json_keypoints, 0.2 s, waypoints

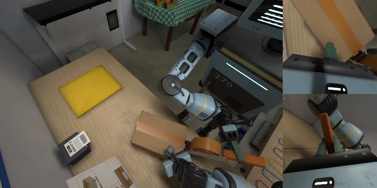R 332 213 227, 65 74 18, 28 -46 84, 22. L 524 24 120, -13 -52 -84, -97 25 0, 0. Base. Camera 668 8 782, -32 -41 -85, -80 60 0
{"right": {"points": [254.4, 124.4, 205.0, 326.4, 222.6, 209.3, 338.2, 203.5, 244.6]}, "left": {"points": [539.7, 86.5, 221.2, 513.9, 26.9, 119.8, 533.2, 21.9, 119.8]}, "base": [0.0, 0.0, 0.000]}

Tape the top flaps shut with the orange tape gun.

{"right": {"points": [257.3, 122.6, 197.1, 332.6, 215.8, 209.9, 338.1, 206.7, 227.2]}, "left": {"points": [539.9, 86.3, 214.9, 514.2, 27.7, 112.9, 533.6, 22.7, 112.9]}, "base": [0.0, -0.1, 0.000]}
